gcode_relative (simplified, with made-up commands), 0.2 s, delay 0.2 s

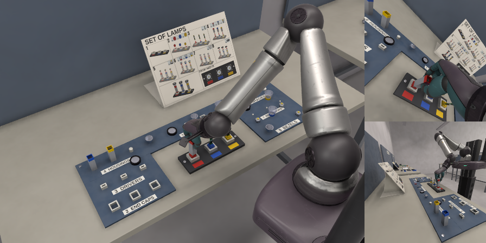R 484 51 81, 4 -6 -100, 99 -15 5, 4, tips 12 35 123, 16 64 125, 7 45 63, -10 43 56, -22 41 51. Camera -89 574 962, 55 -46 -70, -67 -75 -3

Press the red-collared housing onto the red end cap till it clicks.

G91 G1 X0.1 Y0.2 Z2.8 A0.0 B0.0 C0.0 S0.0
